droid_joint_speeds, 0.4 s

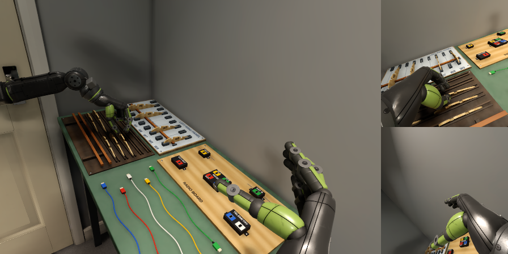R joints 2 24 34 118 -74 61 -150, 416 -275 288, 19 98 7, 94 -20 26, 96, tips 15 -12 123, 21 106 124, 4 106 125, -13 107 122, -28 104 102. L joints 5 56 -5 112 65 -60 27, 452 299 47, -1 -40 -92, -100 3 0, 13, tips 15 -33 124, 23 -60 125, 6 -61 125, -10 -40 66, -21 -39 59. Torso joints 453. Base. Camera 174 -407 484, 57 67 -49, 79 -61 9

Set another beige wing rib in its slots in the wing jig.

[0.00, 0.00, 0.00, 0.00, 0.00, 0.00, 0.00, 0.00, 0.000, 0.000, 0.000, 0.000, 0.000, 0.000, 0.000, 0.000, 0.000, 0.000, 0.000, 0.000, 0.000, 0.000, 0.000, 0.00, -0.04, -0.06, -0.05, -0.03, 0.02, -0.02, 0.87, 0.000, 0.000, 0.000, 0.000, 0.000, 0.000, 0.000, 0.000, 0.000, 0.000, 0.000, 0.000, 0.000, 0.000, 0.000, 0.000, 0.000, 0.000, 0.000]
